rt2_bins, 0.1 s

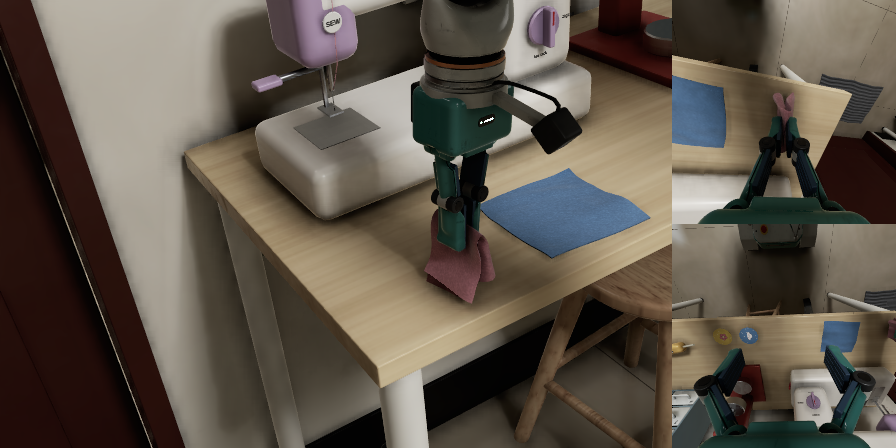R 550 24 989, 0 0 -100, 0 100 0, 96. L 625 360 813, -2 11 -99, -17 98 11, 4. Camera 134 689 1214, 77 -33 -54, -47 -87 -13

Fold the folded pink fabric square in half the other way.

0 128 128 128 128 128 128 0 128 126 126 126 127 128 238
